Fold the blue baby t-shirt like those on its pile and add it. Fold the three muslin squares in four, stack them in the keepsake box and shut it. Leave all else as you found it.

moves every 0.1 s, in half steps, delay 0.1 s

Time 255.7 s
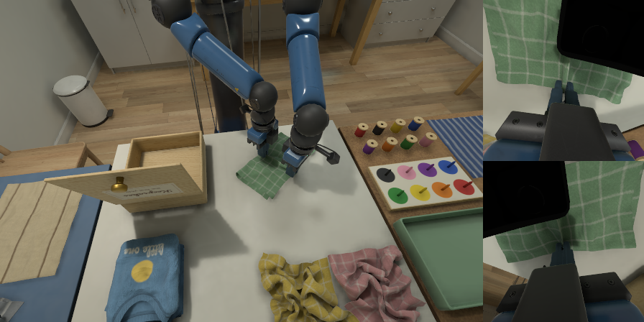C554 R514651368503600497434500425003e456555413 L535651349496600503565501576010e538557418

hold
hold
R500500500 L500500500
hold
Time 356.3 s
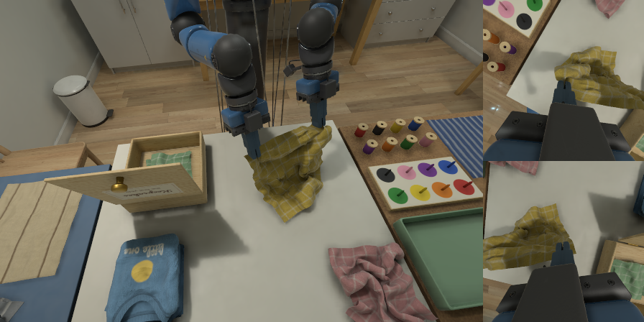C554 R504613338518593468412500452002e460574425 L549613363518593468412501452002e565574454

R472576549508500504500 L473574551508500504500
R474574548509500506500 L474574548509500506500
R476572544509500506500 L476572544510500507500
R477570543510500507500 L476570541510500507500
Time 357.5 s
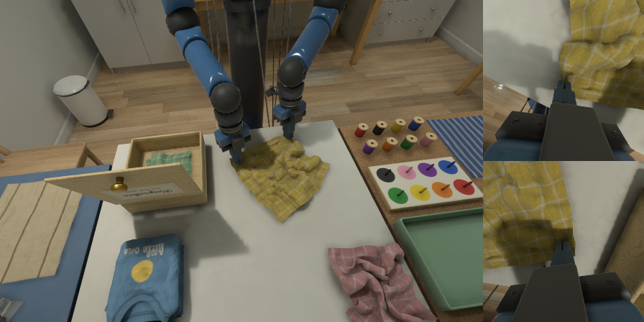C554 R492649360507599488412500452002e454574438 L537649385507599488412501452002e570573461

hold
hold
R500506500 L500506500
R500512500500500500520 L500512500500500500529
R500508500
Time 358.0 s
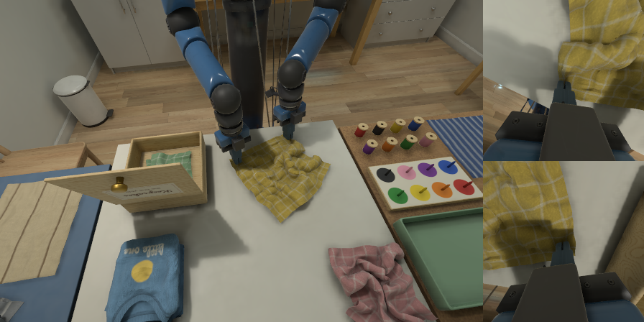C554 R492650360507599488412500452002e454574438 L537650385507599488412501452002e570573460

hold
R500502500
L500502500
hold
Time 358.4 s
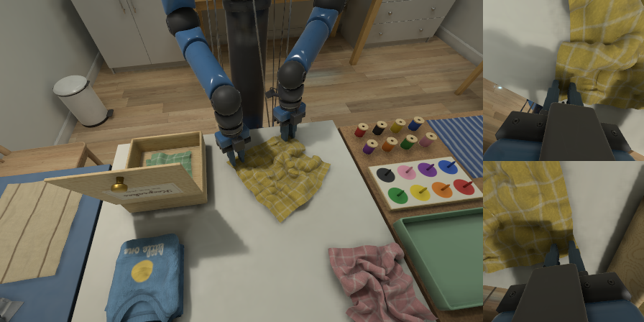C554 R492650360507599488412500452022e454574437 L537650385507599488412500452020e570573460

hold
R496500498 L504502502
R492500496 L509502506
R490502493 L513502507
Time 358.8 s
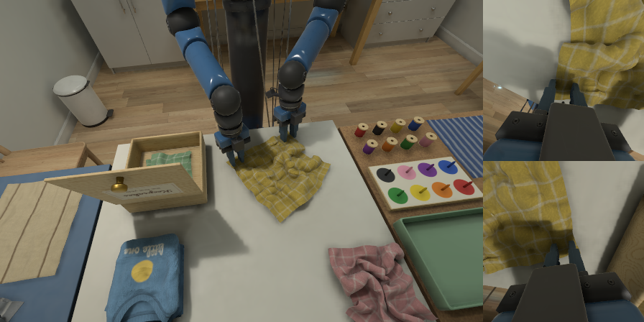C554 R491650360507599488412500452022e454574437 L537650385507599488412500452031e570573460

R491498494 L513500507
R495488496 L509488506
R499476498500498500500 L506476501500502500497
R505468504501486502500 L511466494502516499500
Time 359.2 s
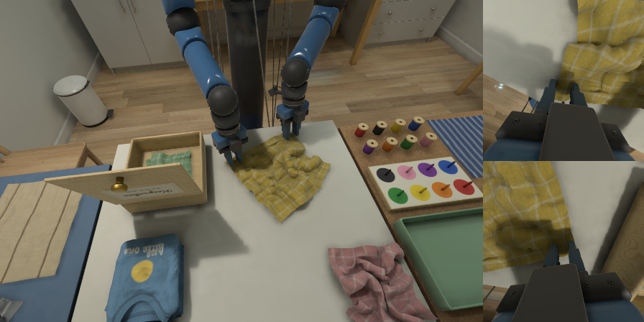C554 R490649359507599488412500452022e454574438 L540649387507599488412500452031e571572463

R512466509501472504500 L520464490504530499495
R519464515502466506500 L535462483506536498500
R527464519502466506500 L547460476506536498497
R534466524502466506500 L554462469506536498500
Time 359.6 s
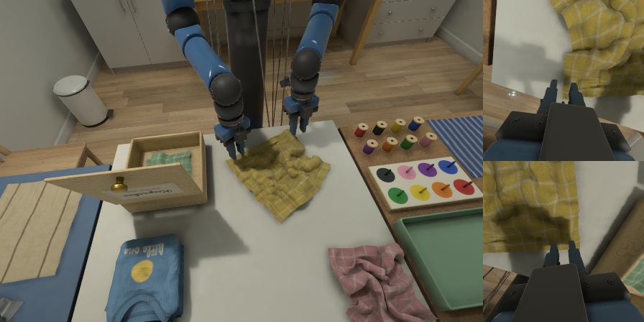C554 R493641361506599490424498435022e454574438 L545641384505599490404502472023e569572464

R539470528504466505500 L555466463506536498497
R542478528504466505500 L548474461506536498500
R543486527504466505496 L539484462506536498500
R547494529502466503500 L531494461503536498500
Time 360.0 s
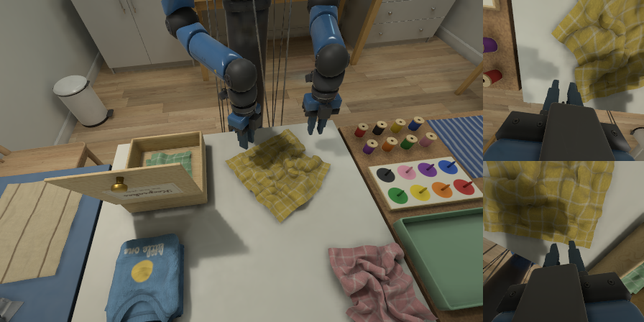C554 R502635368503600493444497417022e454574437 L556634376503600493400503500020e565573460

R551498531501464502494 L524500459502534499496
R557502535501464502500 L520504457503534498500
R561504537501464502500 L518506454503534498500
R564506537501464502500 L518508454502534499500
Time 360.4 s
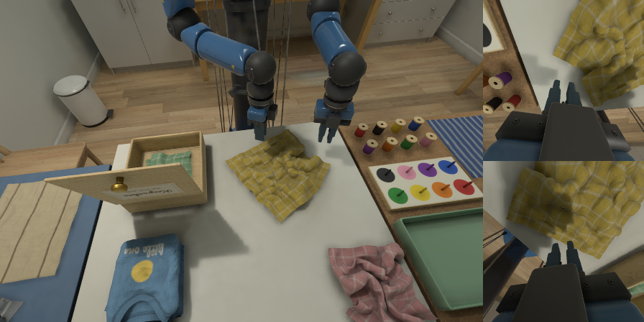C554 R513635375503600495468496405016e455574435 L562634367503600495403504526016e563574451

R564506534502464503496 L514510456503534500496
R561508531502464503500 L510512464503534500500
R556510527501464502500 L507514472502534499500
R553518523501466502500 L501520479502530499500
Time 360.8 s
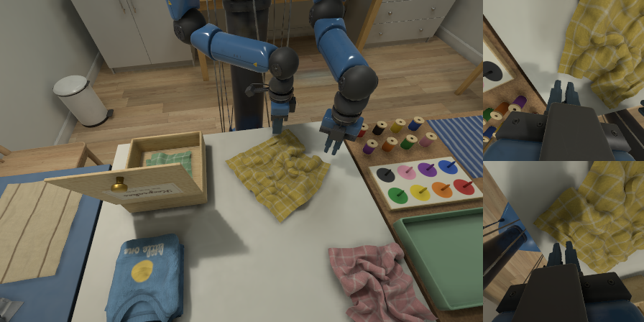C554 R527637382501600497495497400012e460574431 L565637358501600497414503550012e563574440

R547528519504468502497 L496526485503524500497
R539532515504468502500 L491528489504522502500
R531530511504470502500 L491526492504520502500
R518520507503482500500 L495516496503512500500
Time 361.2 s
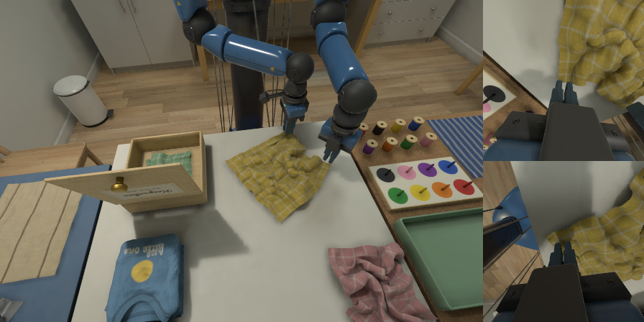C554 R537643386500600499520499402008e468573427 L564643354500600499425501566007e563573435

R504506502502494499500 L497506500500504500500
hold
L498498501
hold
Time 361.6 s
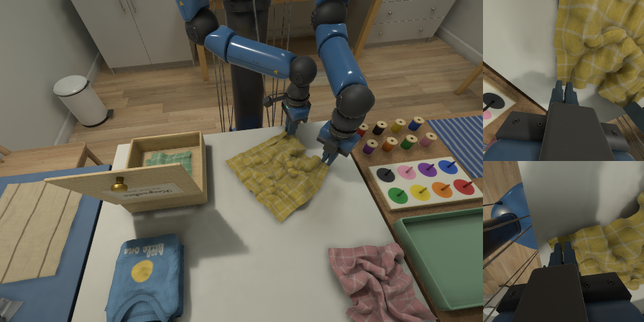C554 R538645386500600500526500403008e470573426 L563644354500600500427500568007e563573433

hold
R497512512500488500500 L499514498
R493522523500478500500 L497528500
R495524519500480500500 L497528502
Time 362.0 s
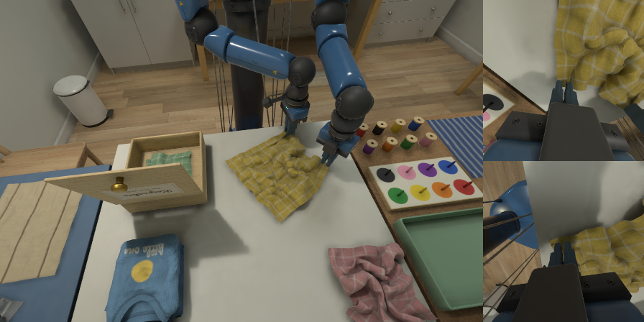C554 R538646388500600500531500405008e469573426 L563646354500600500427500568007e563573433

R496520508500484500500 L498520501
R498516501500486500500 L500516500
R500512500500486500500 L500512500500502500500
L502506496500506500500
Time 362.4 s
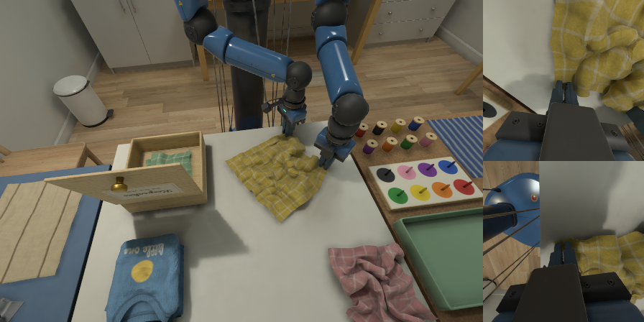C554 R537650390500600500542500409008e469573427 L563650354500600500427500568007e563573432

L506502491500510500500
L511502481500514500500
L515502473500514500500
L517502467500514500500
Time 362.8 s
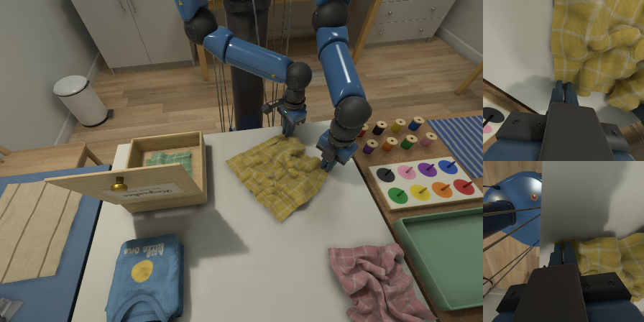C554 R537651390500600500545500411008e469573427 L564651351500600500433501574008e563572430

L518502464500514500500
L519502463500514500500
L519502463500514500500
L517502467500514500500
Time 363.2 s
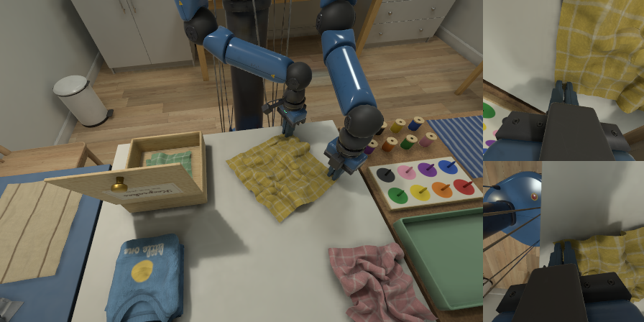C554 R537651390500600500545500411008e469573427 L568651344500600500441500581007e564570421

L515502471500514500500
L511502479500512500500
L509500486499512498500
R500492500 L505492494499508498500
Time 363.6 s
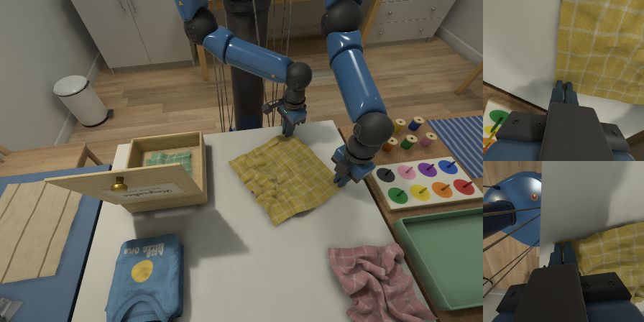C554 R537651390500600500545500411008e469573427 L571651338500600500450500586007e565568414

R498480497500500500511 L500480500500502500511
R486464488 L491466512500500500500
R473456481500500500523 L484456525500500500522
R463454475 L478454534
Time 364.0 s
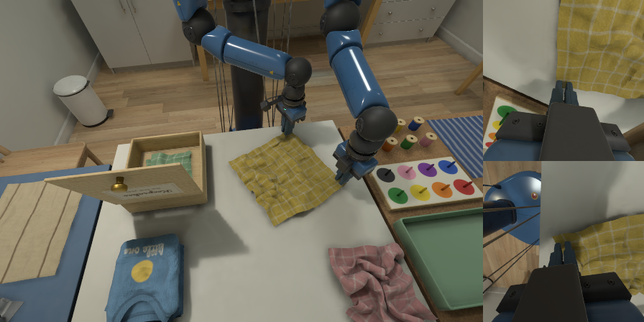C554 R535645388500600500545500411008e467573428 L570645339500600500452500588007e565569416

R463460475 L478458534
R477476483 L487476523
R492492493 L496494508
hold
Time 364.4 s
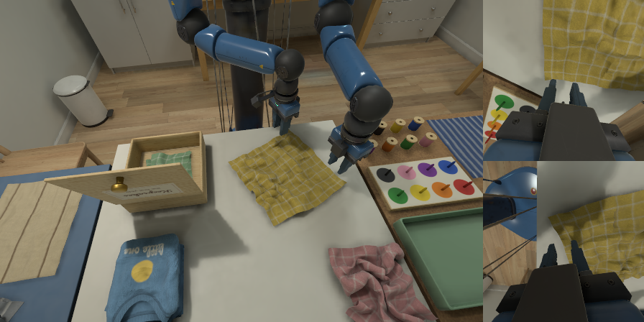C554 R529638384500600500545500411031e463574429 L567638345500600500452501588029e564571424

hold
hold
hold
hold
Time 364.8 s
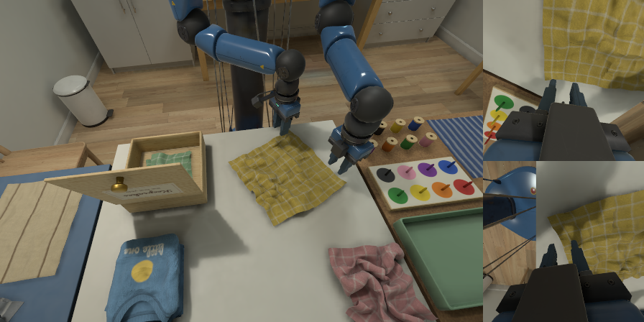C554 R529638384500600500545500411031e463574429 L567639345500600500452500588029e564571424

hold
R482498476500498500500 L493500510
R464496450500496500500 L487500523500498500500
R453496432500496500500 L481500532500496500500
